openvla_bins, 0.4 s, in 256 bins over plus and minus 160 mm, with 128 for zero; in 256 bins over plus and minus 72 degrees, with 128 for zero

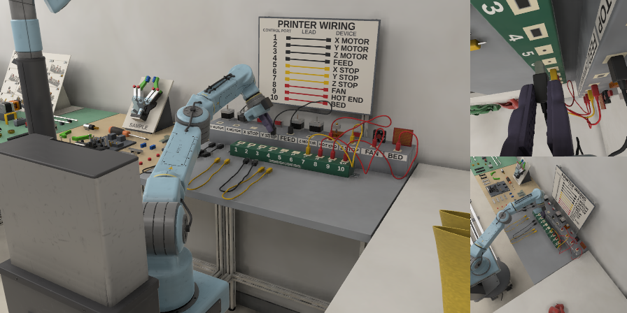R 124 -99 1596, 52 85 -2, 51 -30 81, 12. Base. Camera 1419, -1 -94 -34

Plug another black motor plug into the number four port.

128 146 135 127 129 127 21 128 128 128
